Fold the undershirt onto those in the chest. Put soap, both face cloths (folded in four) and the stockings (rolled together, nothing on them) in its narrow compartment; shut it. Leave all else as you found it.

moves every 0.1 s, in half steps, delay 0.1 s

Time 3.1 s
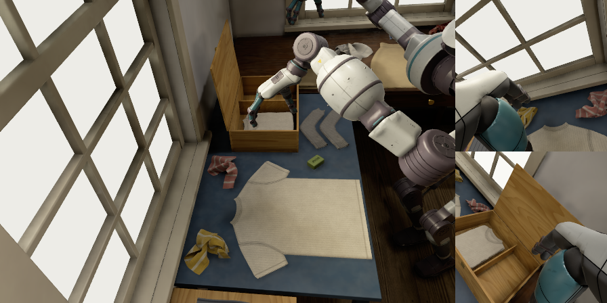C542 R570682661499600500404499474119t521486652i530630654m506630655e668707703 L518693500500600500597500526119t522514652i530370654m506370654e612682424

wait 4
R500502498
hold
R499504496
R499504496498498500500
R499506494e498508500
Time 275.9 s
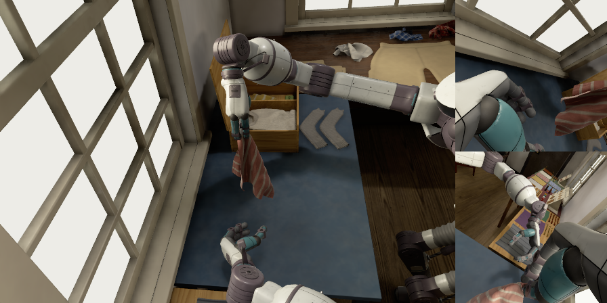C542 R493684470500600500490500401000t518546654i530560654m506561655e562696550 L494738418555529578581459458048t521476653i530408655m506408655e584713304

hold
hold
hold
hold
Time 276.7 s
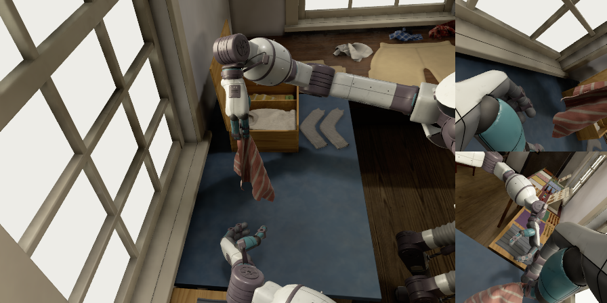C542 R493684470500600500490500401000t518546654i530560654m506561655e562696550 L494738418555529578581459458048t521476653i530408655m506408655e584713304

hold
hold
hold
hold
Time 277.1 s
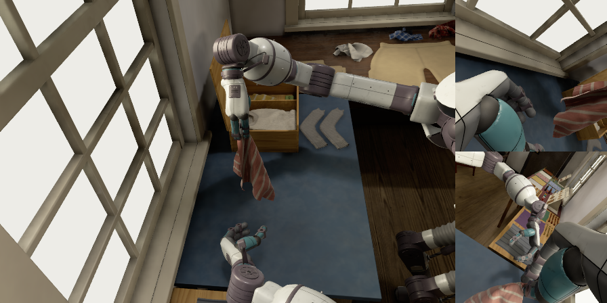C542 R493684470500600500490500401000t518546654i530560654m506561655e562696550 L494738418555529578581459458048t521476653i530408655m506408655e584713304

hold
hold
hold
L492500512502500500500
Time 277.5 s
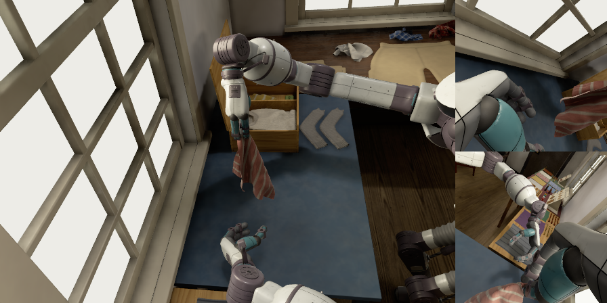C542 R493684470500600500490500401000t518546654i530560654m506561655e562696550 L494738418555529578581459458048t521476653i530408655m506408655e584713304

L484500522504498499500
L476502538504496499500
L470502548504496501500
L468502558504496501500
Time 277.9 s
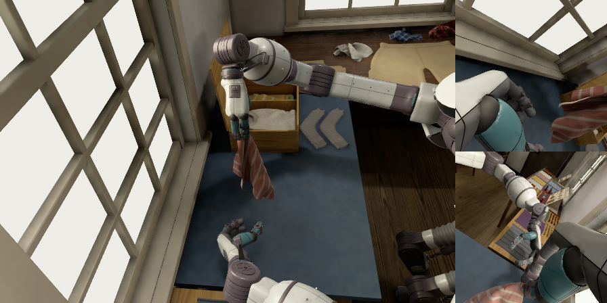C542 R493684470500600500490500401000t518546654i530560654m506561655e562696550 L490738423554527580581460458048t521476653i530408655m506408655e581714307

L468504567506496501500e463506535
L470504570506494501500e459502538
L475504573
L484506575502496500500
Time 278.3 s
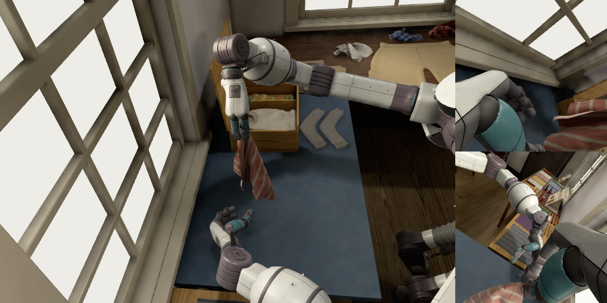C542 R492684470500600500490500401000t518546654i530560654m506561655e562696550 L484739437552524582583462458048t521476653i530408655m506408655e573715314

R500498500 L491504578504496499500
L496506577e474504530
L505506577e474498530
L510506574e474492530
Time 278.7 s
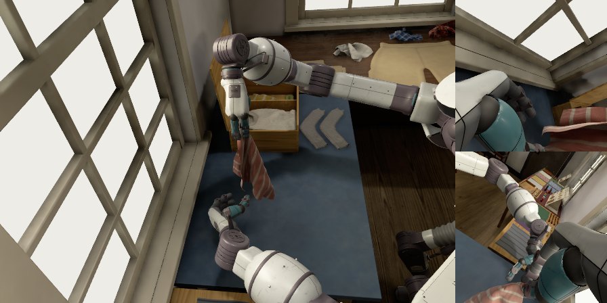C542 R492684470500600500490500401000t518546654i530560654m506561655e562696550 L483740452551522583583462459048t521476653i530408655m506408655e567717321

L511506567
L510506555
L512506544
L512506534
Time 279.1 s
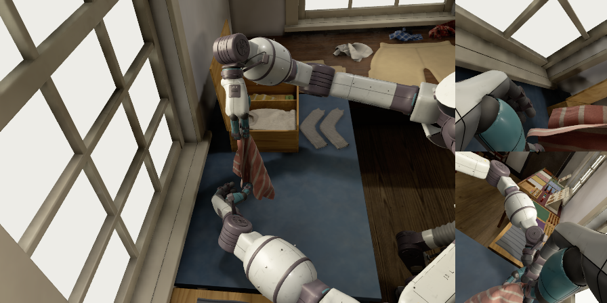C542 R493684470500600500490500401000t518546654i530560654m506561655e562696550 L485741465551522583583462459048t521476653i530408655m506408655e562716327

L508504525
L503502512
L501500504
hold
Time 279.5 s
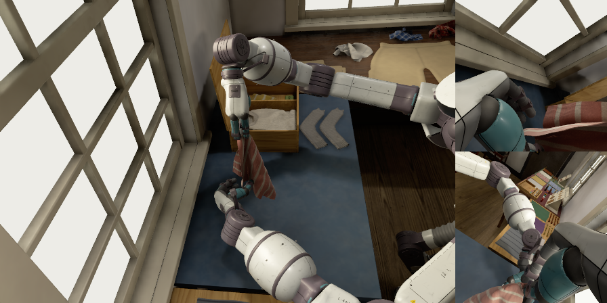C542 R493684470500600500490500401000t518546654i530560654m506561655e562696550 L486742469551522583583462459048t521476653i530408655m506408655e561717329

hold
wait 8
L500500498t500498500i500501500m500501500
L499500496t500495500i500504500m500504500
L499500496t500494500i500505500m500505500
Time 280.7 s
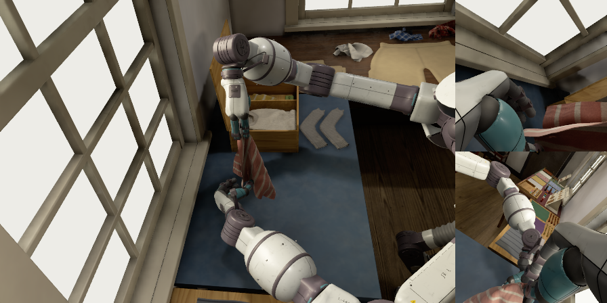C542 R493684470500600500490500401000t518546654i530560654m506561655e562696550 L486742469551522583583462460048t521476653i530408655m506408655e561717329

L497500497i500505500m500505500
L497500495t500496500i500505500m500505500
Lt500497500i500505500m500505500
L499500496t500497500i500505500m500505500
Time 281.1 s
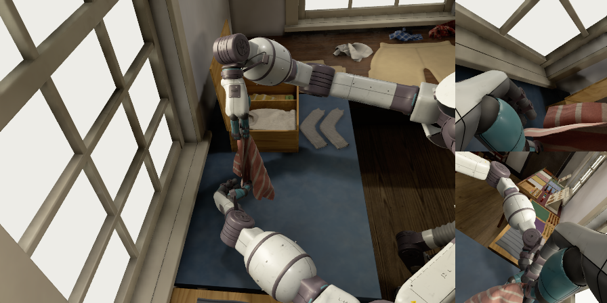C542 R493684470500600500490500401000t518546654i530560654m506561655e562696550 L486742468551522583583462460035t521470653i530415655m506415655e561717329

Lt500496500i500505500m500505500
Lt500496500i500505500m500505500
Lt500496500i500505500m500505500
Lt500496500i500505500m500505500
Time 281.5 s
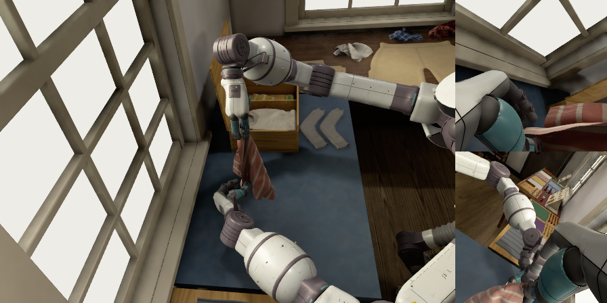C542 R493684470500600500490500401000t518546654i530560654m506561655e562696550 L486742468551522583583462460026t521466653i530420655m506420655e561717329

Lt500496500i500505500m500505500
Lt500496500i500505500m500505500
Lt500496500i500505500m500505500
Lt500496500i500506500m500505500
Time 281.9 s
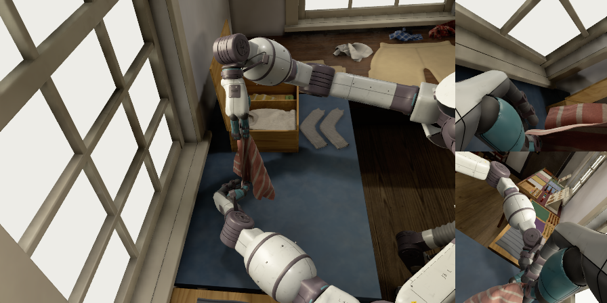C542 R493684470500600500490500401000t518546654i530560654m506561655e562696550 L486742468551522583583462460014t521461653i530427655m506427655e561717329

Lt500496500i500506500m500506500
Lt500496500i500506500m500506500
Lt500495500i500506500m500506500
Lt500495500i500506500m500506500
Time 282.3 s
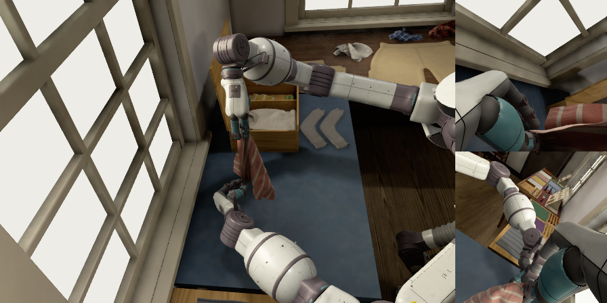C542 R493684470500600500490500401000t518546654i530560654m506561655e562696550 L486742468551522583583462460004t522457653i530433655m506433655e561717329

Lt500495500i500506499m500505500
Lt500495500
Lt500494500
Lt500494498i500506498m500502499
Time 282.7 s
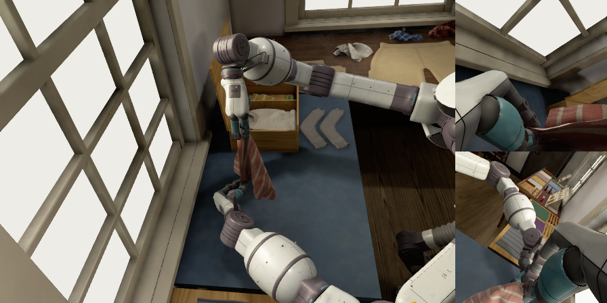C542 R493684470500600500490500401000t518546654i530560654m506561655e562696550 L486742468551522583583462460000t521454654i530437655m506439655e561717329

Lt502483494i499512495m501505497
Lt503474489i499519492m501508495
Lt504471488i498520491m501508495
hold
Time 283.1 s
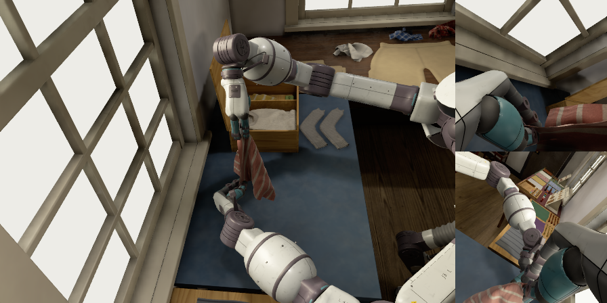C542 R493684470500600500490500401000t518546654i530560654m506561655e562696550 L486742468551522583583462460000t521451653i535439654m506441654e561717329

Li493515493
Li494516493
hold
Lt503475490
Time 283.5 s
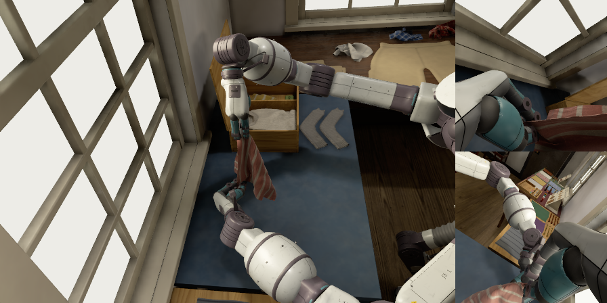C542 R493684470500600500490500401000t518546654i530560654m506561655e562696550 L486742468551522583583462459000t521449653i536441654m506441653e561717329

hold
hold
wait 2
R499502506 L499496494497500503500
R499506513 L497490488493502508500
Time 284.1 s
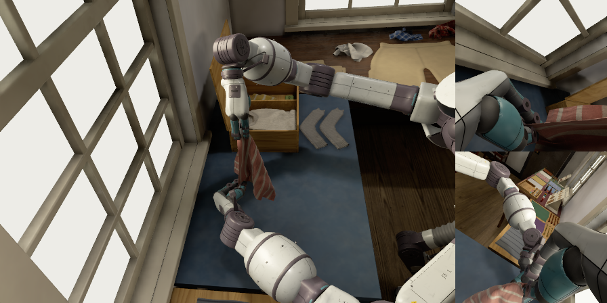C542 R493684470500600500490500401000t518546654i530560654m506561655e562696550 L486742468551522583583462460000t521449653i535441654m506441653e561717329

R499510523500502500500 L496484480488504513500e501466496
R498514529 L497480476485506516500
R495516534500504500500 L494474473481506516500
R493520534 L496474472478506519500
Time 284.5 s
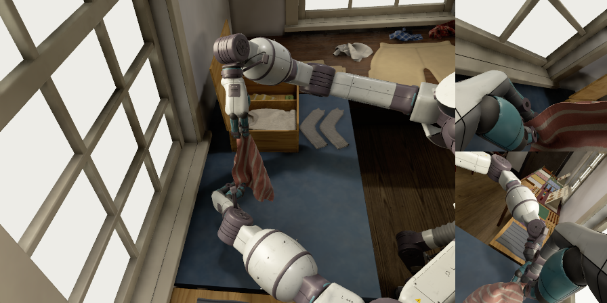C542 R492686475500600500488500401000t518546654i530560654m506561655e563699554 L485738463550536579586467460000t521449653i536440654m506441653e562710327

R493520534500502500500 L494474473478506519500
R493524534500502500500 L494474475478506521500
R493526532e512510526 L493474479478504521500
R491528533500502500500e509510523 L492474481476504522500
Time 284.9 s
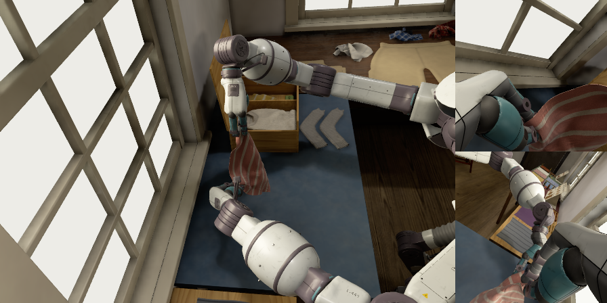C542 R491690481500600500487500401000t518546654i530560654m506561655e565701557 L484735458547552571588473461000t521449653i536440654m506442653e562703326

R490526531 L490472482476504520500
R488530527 L490472482478504519500
R487532525 L488474484478502521500e507450503
R487534525500502500500 L489476486476500522500
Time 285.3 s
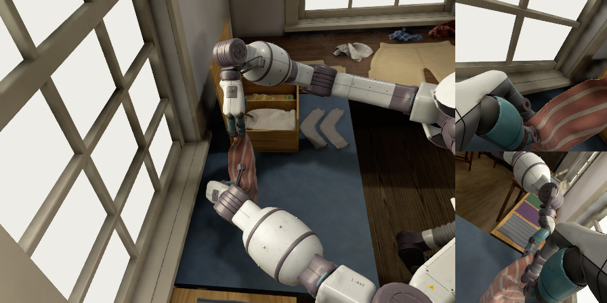C542 R489696487500600500486500401000t518546654i530560654m506561655e567704561 L481730454540568561591480463000t521449653i536440654m506442653e563695327

R489532525 L489474488476500522500
R489532525 L489476488476500520500
R488534521 L490476490476500520500
R486536520 L490480492475500518500
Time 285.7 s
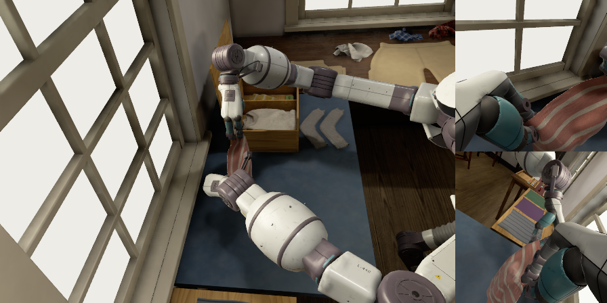C542 R486703492500600500485500401000t518546654i530560654m506561655e568708564 L478726451529582549593488465000t521449653i536440654m506442653e564685328

R486536520502502500500 L492480493475500518500
R488536519 L495480495473500518500e504450518
R489536517500502500500 L496480499473498518500e504448520
R489536517 L496480499473498518500e503450522
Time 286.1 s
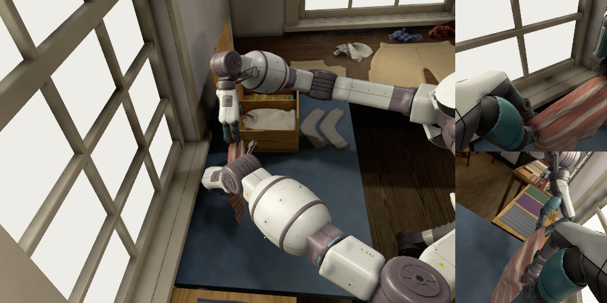C542 R483711497500600500484500401000t518546654i530560654m506561655e569713565 L476722448516593532594495468000t521449653i536440654m506442653e565674332

R490532512 L496486501477498515500
R492530508500502500500 L498490500480498513500
R493522506 L498494498486498509500
R495514505 L498494498489500507500e496496509
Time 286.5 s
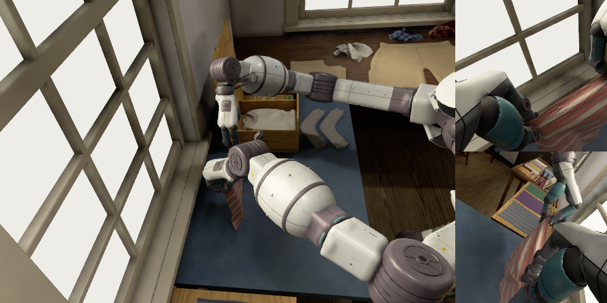C542 R482716498500600500483500401000t518546654i531560654m506561655e570716566 L475720448508598520595499469000t521449653i536440654m506442653e565669334

R497506505t504517495i499491497m500494497 L500494500493500504500
Rt505519493i498489495m501493496
R500500502t505522492i498487495m501492496
Rt506524491i498485493m501491495
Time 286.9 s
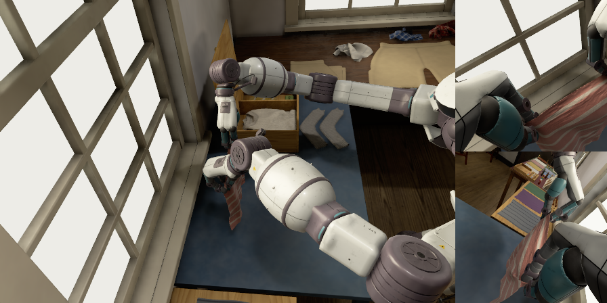C542 R481718499500600500483500401000t518547653i530561654m506562655e570717566 L475719448505599516595500470000t521449653i536440654m506442653e565668336

Rt506526490i499483493m501490495
Rt507527489i500482492
hold
L500500498
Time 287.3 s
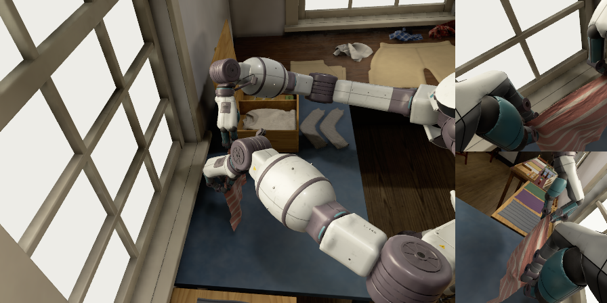C542 R481718499500600500483500401000t519547653i530561654m506562655e570717566 L475719448505599516595500470000t521449653i536440654m506442653e564668336

hold
hold
hold
hold
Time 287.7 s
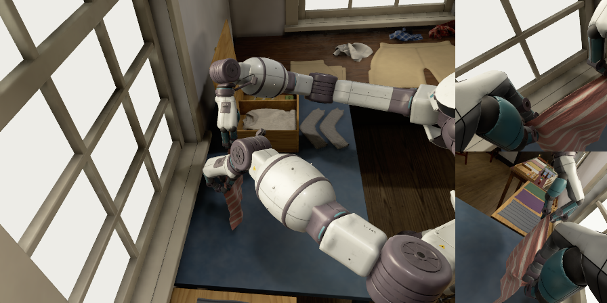C542 R481718499500600500483500401000t518548653i528561654m506562655e570717566 L475719448505599516595500470000t521449653i536440654m506442653e564668336

hold
hold
hold
hold
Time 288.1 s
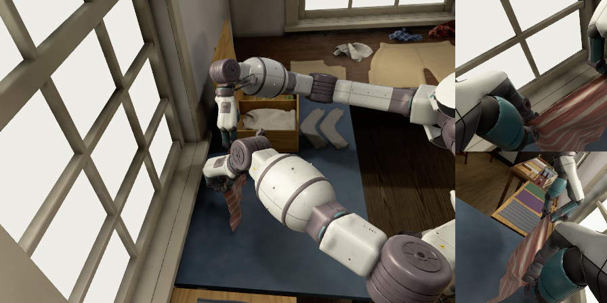C542 R481718499500600500483500401000t518548653i528561654m506562655e570717566 L475719448505599516595500470000t521449653i536440654m506442653e564668336

hold
hold
hold
hold
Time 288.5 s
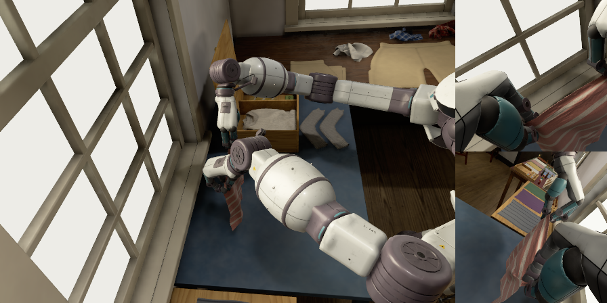C542 R481718499500600500483500401000t518548653i528561654m506562655e570717566 L475719448505599516595500470000t521449653i536440654m506442653e564668336

hold
hold
hold
hold
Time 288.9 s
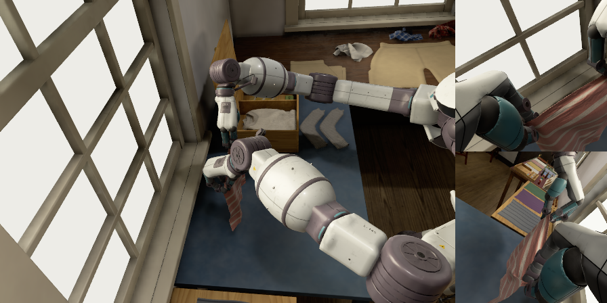C542 R481718499500600500483500401000t518548653i528561654m506562655e570717566 L475719448505599516595500470000t521449653i536440654m506442653e564668336

hold
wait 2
R490508502 L492510500
R480520504e497498495 L484520500
R470536505 L478536501
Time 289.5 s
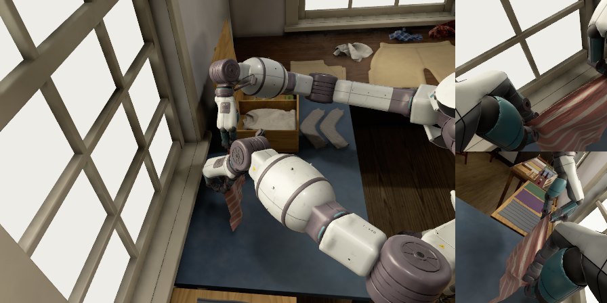C542 R480719499500600500483500401000t518548653i528561654m506562655e570717566 L474721448505599516595500469000t521449653i536440654m506442653e564669337

R466548505 L478550501
R472562504 L490564500
R482572504 L505570497e496526491
R497578503 L523568495e504518483
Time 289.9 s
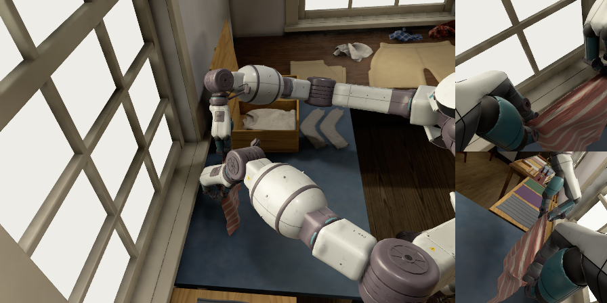C542 R474729500500600500483500401000t518548653i528561654m506562655e569719564 L471730448505599516595500469000t521449653i536440654m506442653e562672337

R509578502 L538560494
R529574502 L552552493
R543564499m500489494 L561548490
R559552497e541540548 L563542488e523512464
